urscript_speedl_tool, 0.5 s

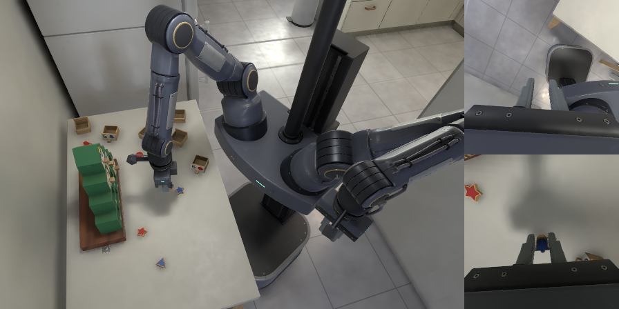R -165 933 564, 0 100 -1, -12 1 99, 23. L 288 718 316, 0 100 0, -68 0 73, 25. Base. Camera 1012, 5 80 60, 100 -7 0

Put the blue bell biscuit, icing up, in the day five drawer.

speedl(in_tool([0.172, 0.221, 0.001, 0.00, -0.01, 1.21]), a=5) # right
rq_move(207) # right
speedl(in_tool([0.000, 0.001, 0.000, 0.00, 0.00, 0.00]), a=5) # left
rq_move(197) # left
set_base([0.000, 0.000, 0.000])
